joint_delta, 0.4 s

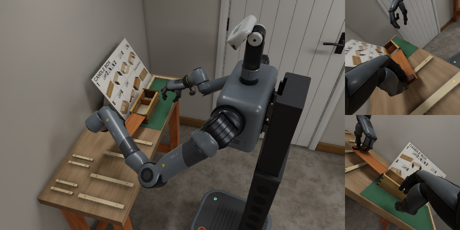R joints 0 52 -38 143 -1 -69 56, 458 -141 137, 25 5 -97, 95 16 26, 34, tips 17 22 123, 26 72 125, 6 72 125, -13 40 66. L joints 36 40 -26 89 84 -83 -55, 582 155 87, -1 -3 -100, -3 100 -3, 8, tips 16 -33 123, 24 -57 125, 6 -58 124, -13 -42 57. Torso joints 722. Base. Camera -102 900 1162, 33 -64 -70, -90 -44 -3

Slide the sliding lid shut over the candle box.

R499500500501499500500501t500499500i500500500m500500500r500500500 L488497497520479521539492t505468486i499517493m500514492r500501500 B500500500
